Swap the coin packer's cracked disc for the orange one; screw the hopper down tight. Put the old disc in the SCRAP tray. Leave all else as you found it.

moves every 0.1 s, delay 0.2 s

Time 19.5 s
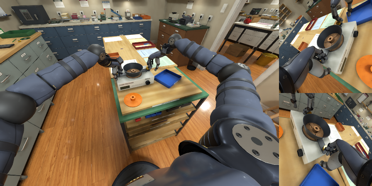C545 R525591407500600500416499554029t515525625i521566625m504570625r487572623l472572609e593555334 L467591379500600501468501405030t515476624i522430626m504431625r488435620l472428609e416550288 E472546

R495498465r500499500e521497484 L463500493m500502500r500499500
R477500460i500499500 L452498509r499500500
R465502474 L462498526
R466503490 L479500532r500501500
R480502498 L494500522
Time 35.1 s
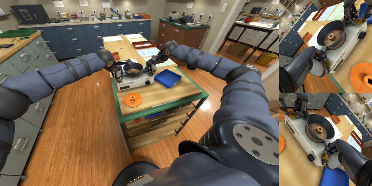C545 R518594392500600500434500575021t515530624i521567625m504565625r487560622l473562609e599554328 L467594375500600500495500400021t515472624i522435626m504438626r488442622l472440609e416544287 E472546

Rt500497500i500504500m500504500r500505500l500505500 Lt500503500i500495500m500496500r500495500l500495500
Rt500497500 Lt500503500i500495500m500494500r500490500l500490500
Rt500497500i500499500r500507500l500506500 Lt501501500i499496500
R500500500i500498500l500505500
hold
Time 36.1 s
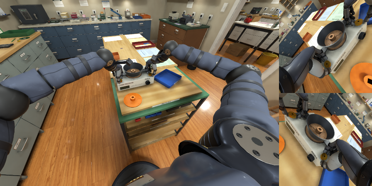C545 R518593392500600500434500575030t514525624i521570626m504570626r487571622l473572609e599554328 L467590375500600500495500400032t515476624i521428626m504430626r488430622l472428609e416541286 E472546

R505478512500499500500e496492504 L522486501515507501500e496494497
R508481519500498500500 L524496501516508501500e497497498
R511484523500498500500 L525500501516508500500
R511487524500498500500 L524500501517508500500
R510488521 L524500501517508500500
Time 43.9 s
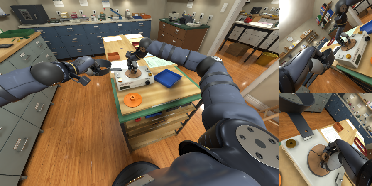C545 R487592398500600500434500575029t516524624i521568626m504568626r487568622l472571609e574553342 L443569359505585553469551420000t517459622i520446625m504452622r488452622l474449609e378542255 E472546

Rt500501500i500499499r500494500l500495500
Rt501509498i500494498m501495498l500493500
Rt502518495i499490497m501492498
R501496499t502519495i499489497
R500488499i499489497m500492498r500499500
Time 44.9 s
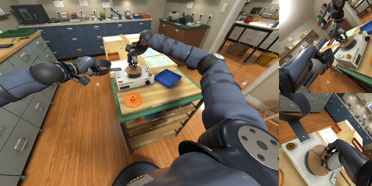C545 R490582399500600500435500576024t516527624i521565626m503566626r487559622l473561609e575549342 L443569359505585553469552420000t517459622i520446625m504452622r488452622l474449609e378542255 E472546

R553498504500503500500t502525492i500485495m501490497e535499483
R554499504500503500500t502526491i499484495m501490496e533499482
R552499504500503500500e531501481 Ll499500500
R552499504500503500500e529501480
R553499504500504500500
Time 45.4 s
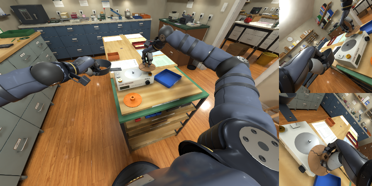C545 R517580401500600500440500580024t516527624i521565626m504566626r487559622l473561609e593550333 L443569359505585553469551420000t517459622i520446625m504452622r488452622l474449609e378542255 E472546

R552504504499504500500
R549513504499503500500
R543523504500504499500
R537533503500504499500
R528534502500503500500
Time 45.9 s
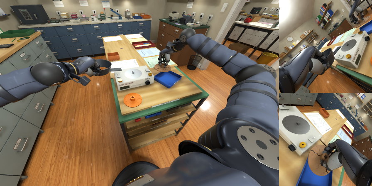C545 R544586403500600500446500584024t516527624i521565626m504566626r487559622l473561609e606552321 L443570359505585553469551420000t517459622i520446625m504452622r488452622l473448609e378542255 E472546

R520526501500502500500
R512516500
R505506500500501500500
hold
hold
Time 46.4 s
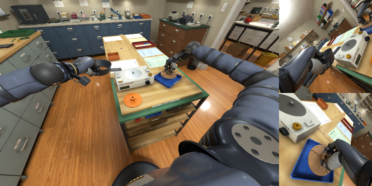C545 R554598404500600500449500586024t516527624i521565626m504566626r487559622l473561609e610553317 L443570359505585553469551420000t517459622i520446625m504452622r488452622l473448609e378542255 E472546

hold
hold
R499510500
R499519501
R500521501
R500517501
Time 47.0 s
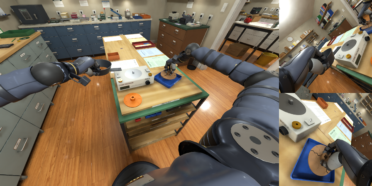C545 R554602404500600500449500586024t516527624i521565626m504566626r487559622l473561609e610554317 L443570359505585553469551420000t517459622i520446625m504452622r488452622l473448609e378542255 E472546

R500514500
R500511499
R500506499
hold
R500500500
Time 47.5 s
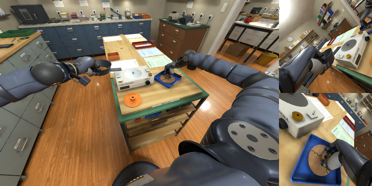C545 R554609405500600500449500586024t516527624i521565626m504566626r487559622l473561609e610555317 L443570359505585553469551420000t517459622i520446625m504452622r488452622l473448609e378542255 E472546

hold
Rt501519494i500488496m500492497 Lt497462477i498528484l498500500
Rt500507498i500496499m500497499
Rt500499500i500501500m500501500r500501500l500501500 Lm502517487r500499500l499501500
Rt500498500i499502500m500502500r500503500l500503500
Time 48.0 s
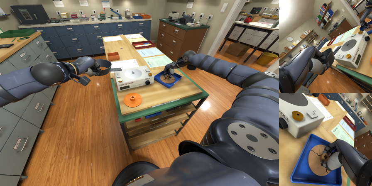C545 R554609405500600500449500586025t516526624i521565626m503566626r487559622l473561609e610555317 L443570359505585553469551420000t517459623i521446625m504452622r488452622l472448609e378542255 E472546

Rt500498500i499503500m500503500r500504500l500504500
Rt500497500i500504500m500504500r500505500l500505500
Rt500491500i500511500m501510500r501511500l500513500
Rt500492500i500509499m501508499r500512500l500514500
Rt500495500r500511500
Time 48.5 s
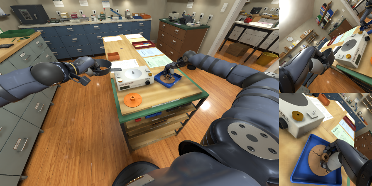C545 R554609405500600500449500586037t515521624i521572626m504573626r487567622l473570609e610555317 L443570359505585553469551420000t517459623i521446625m504452622r488451622l473448609e378542255 E472546

Ri500501500m500501500
R500497500 Lt497462476m501516488r500501500l500502500
R500486500
R500473500
R500459499
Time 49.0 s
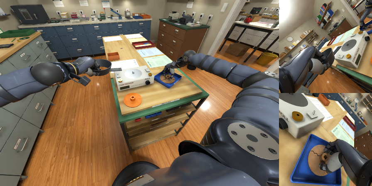C545 R554607405500600500449500586047t515516624i521578625m504578625r487577622l473580609e610555317 L443570359505585553469551420000t517459623i521446625m505452622r488451622l473449609e378542255 E472546

R497453497
R485461487500499500500
R472475477500497500500 Ll500502499
R464488471500497500500
R460496467500497500500e499496501
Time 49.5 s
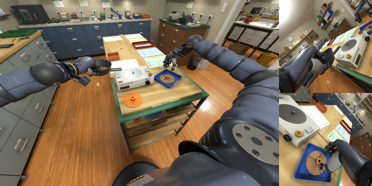C545 R548587399500600500447500585047t515516624i521578625m504578626r487578622l473580609e610553317 L443570359505585553469551420000t517459623i521446625m505452622r488451622l473449609e378542255 E472546

R459500466500497500500e497496503 Le500500500
R459500466500497500500
R459500466499497500500
R459500466499497500500
R459501466500497500500
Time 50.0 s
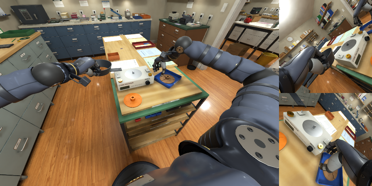C545 R526586381500600500443500582047t515516624i521578625m504578626r487578622l473580609e608552320 L443570359505585553469551420000t517459623i521446625m505452622r488452622l473449609e378542255 E472546

R459500466500496500500
R459500466500496500500e479496519 Le500501500
R459500467500497500500
R459499467499497500500 Ll501502499
R460502467499497500500
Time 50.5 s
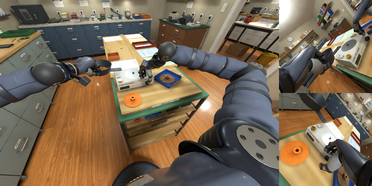C545 R503587363500600501438500578047t515516624i521578625m504578626r487578622l473580609e597551330 L443570359505585553469551420000t517459623i521446625m505452622r488452622l473449609e378542255 E472546

R467514472500497500500
R476526479
R487528489e491508506
R496522497
R500513500
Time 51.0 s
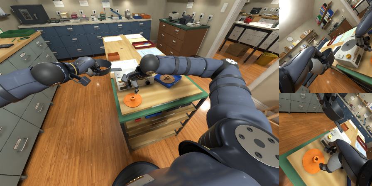C545 R488596350501600500435500576047t515516624i521578625m504578626r487578622l473580609e585554338 L443570359505585553469551420000t517459623i521446625m505452622r488452622l474449609e378542255 E472546

R501506500
R500502500
hold
hold
hold
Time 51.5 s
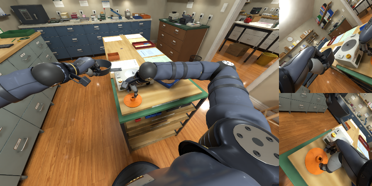C545 R488599350501600500435500576047t515516624i521578625m504578626r487578622l473580609e585555338 L443570359505585553469551420000t517459623i521446625m505452622r488452622l474449609e378543255 E472546

R501505500500497501500
R501510500500494501500
R501513499500493500500
R500514499500494500500
R500514500500494500500
R501514500500493500500
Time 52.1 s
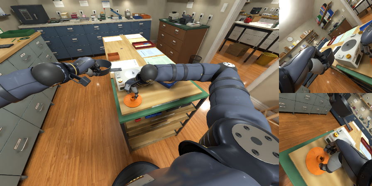C545 R488604349500600500429500570047t515516624i521578625m504578626r487578622l473580609e587558336 L443570359505585553469551420000t517459623i521446625m505452622r488452622l474449609e378543255 E472546

R501512499500494500500
R500510499500495500500
R500506500
R500502500500499500500
R500500500
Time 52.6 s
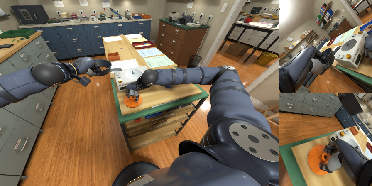C545 R488611349500600500422500562047t515516624i521578625m504578626r487578622l473580609e588560335 L443570359505585553469551420000t517459623i521446625m505452622r488452622l474449609e378543255 E472546

hold
Rt500505500i500496500m500495500r500495500l500496500
Rt500506500i500495500l500495500
Ri500495500m500495500r500494500l500495500
Rt500504500i500495500m500495500r500494500l500495500
Rt500503500i500495500m500495500r500494500l500495500
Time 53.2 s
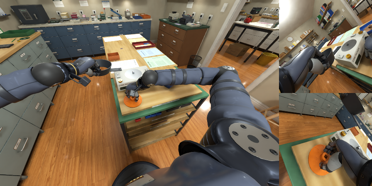C545 R488611349500600500421500562037t515521624i521573625m504573626r487572622l473575609e588560335 L443570359505585553469551420000t517459623i521446625m505452622r488452622l474449609e378543255 E472546

Rt500503500i500495500m500494500r500494500l500495500
Rt499503500i500495500m500497500r500494500l500495500
Rt499504500i500495500m500500499r500494500l500495500
Rt500499500i500497500r500494500l500495500
Rt501509498i500495498m500495499r500498500l500496500
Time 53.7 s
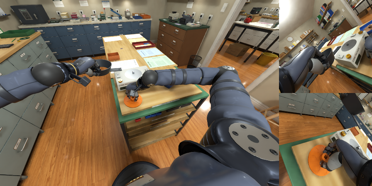C545 R488611349500600500421500562028t515524624i521566626m504567626r487563622l473568609e588560335 L443570359505585553469551420000t517459623i521446625m505452622r488452622l474449609e378543255 E472546

Rt502520494i500490496m500492498
Rt501517496i500492498m500494499
R500498500t501517495i500491497
R500490500t501518495i499490497m500494498
R500479501t501520495i499488497m500492498r500499499l500498500
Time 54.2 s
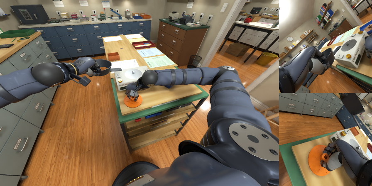C545 R488611349500600500421500562025t515526624i521565625m504567625r487560622l473563609e588560335 L443570359505585553469551420000t517459623i521446625m505452622r488452622l474449609e378543255 E472546

R500466502t501520494
R500456502t502521493i500486496m501491497r500499500e499481502
R500450504t502524492i500485495m501490496e497478502 Le500501500
R499452510500501500500t502526491i499483495
R499466525500505500500m501489496
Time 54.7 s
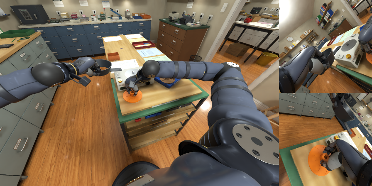C545 R488594351500600500422500562024t516527624i521566626m504567626r487559622l473561609e588552336 L443570359505585553469551420000t517459623i521446625m505452622r488452622l474449609e378543255 E472546

R499482540500509500500
R499494549500512500500
R499499552500512500500
R500500551500512500500e485498507
R500500551501512500500e484498507
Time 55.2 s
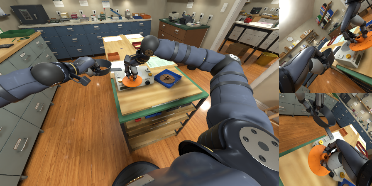C545 R487581372500600499433501574024t516527624i521565626m504566626r487559622l473561609e582549339 L443570359505585553469551420000t517459623i521446625m505452622r488452622l474449609e378542255 E472546

R499500550501512500500e480498508
R499503547501511500500e479500508
R499509533501508500500e486502505
R500514517501504500500
R501510506
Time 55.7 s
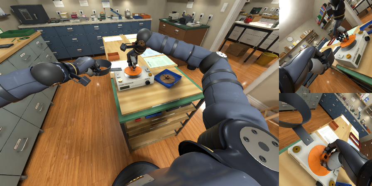C545 R487583397500600499449501586024t516527624i521565626m504566626r487559622l473561609e572548343 L443570359505585553469551420000t517459623i521446625m505452622r488452622l474449609e378542255 E472546

hold
R500500499
hold
hold
hold
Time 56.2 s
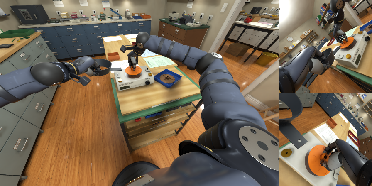C545 R487586398500600500450500586024t516527624i521565626m504566626r487559622l473561609e572549343 L443570359505585553469551420000t517459623i521446625m505452622r488452622l474449609e378542255 E472546

R500501500 Li497527484l500501500
R500503500500499500500
R499505500
R499505500500499500500 Li497526485r500499500l502502499
R499505500
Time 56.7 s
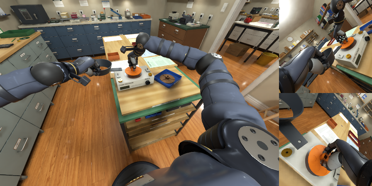C545 R487587399500600500449500586024t516527624i521565626m504566626r487559622l473561609e572550343 L443570359505585553469551420000t517459623i521447625m505452622r488451622l474448609e378542255 E472546

R500505500 Lr500501499l500502499
R500505500
R500505499
R500505499
R501505500 Lr500499501
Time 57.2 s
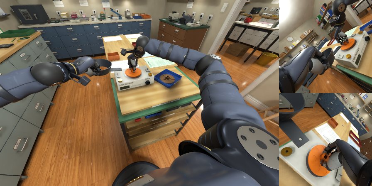C545 R486590399500600500448500586024t516527624i521565626m504566626r487559622l473561609e572551343 L443570359505585553469551420000t517459623i521447625m505452622r487451622l474449609e378542255 E472546

R500505500
R500505500 Lr500501500
hold
hold
hold
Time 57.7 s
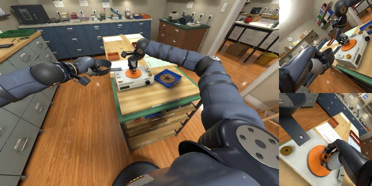C545 R487592399500600500448500586025t516526624i521565626m504566626r487559622l473561609e572552343 L443570359505585553469551420000t517459623i521447625m505452622r487451622l474449609e378542255 E472546

Rt501519495i500489497m500492497
Rt500505499i500497499m500498499
Rt500499500i500501500m500501500r500501500l500501500
R500502499t500498500i500502500m500502500r500503500l500503500
Rt500497500i500503500m500503500r500504500l500504500
Rt500496500i500505500m500504500r500506500l500506500
Rt500492500i500510500m500509500r500515500l500513500
Rt500494500i500507500m500507500r500512500l500513500
Rm500504500r500509500
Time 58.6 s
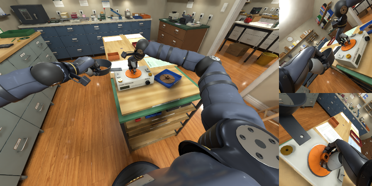C545 R487593398500600500448500586038t515520624i521573626m504573626r487568622l473570609e572553343 L443570359505585553469551420000t517459623i521447625m505452622r487451622l474449609e378542255 E472546

hold
hold
hold
R500498500
R500492500
R501484500
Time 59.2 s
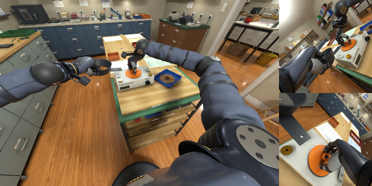C545 R487593399500600500448500586045t515517624i521576626m504577626r487577622l473578609e572552343 L443570359505585553469551420000t517459623i521447625m505452622r487451622l474449609e378542255 E472546

R504476501t500501500
R508473502500499500500 L503500501e502496502
R518477505500497500500 L514501507501500499500
R528485507500495500500 L527503514501499499500
R533491509500494500500e522497491 L539506520501499498500r500499500
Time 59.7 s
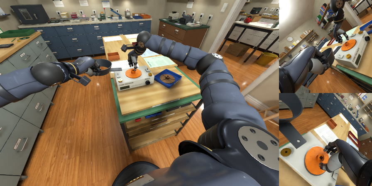C545 R489582399500600500447500585044t515517624i521576626m504577626r487577622l473578609e574549342 L444570360505585553469552420000t517459623i521447625m505452622r487452622l474449609e380542257 E472546

R534496510500494500500e521498491 L546507524501499497500r500500499
R534497509500495500500 L548507524501499497500
R534496509500495500500 L548507524502498498500e538512535
R534496509500494500500 L548507524502498498500e540512532
R534497509500494500500 L548507524502499497500e541512528
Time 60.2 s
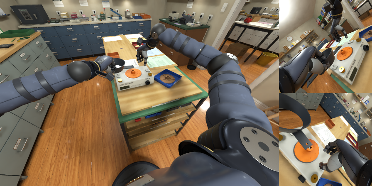C545 R507578404500600500439500579044t515518624i521576626m504577626r487577622l473578609e585549337 L467573372508584554473554420000t517459623i521447625m505452622r487451621l474449609e396548276 E472546

R531497508500495500500 L543511521502499497500e539515522
R526497507500496500500 L534516517501499498500e532516516
R517497505500497500500 L519517510501499499500e520514509
R510498502 L507517503
R505498501 L501512500
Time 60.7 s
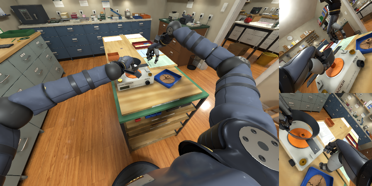C545 R523577409500600500432499573044t515518624i521576626m504577626r487577622l473578609e591549334 L489580383511583555477556421000t517459623i521447625m505452622r487451621l474449609e414555287 E472546

R503499500 L500505500
R501500500500499500500 L500502500
hold
hold
hold
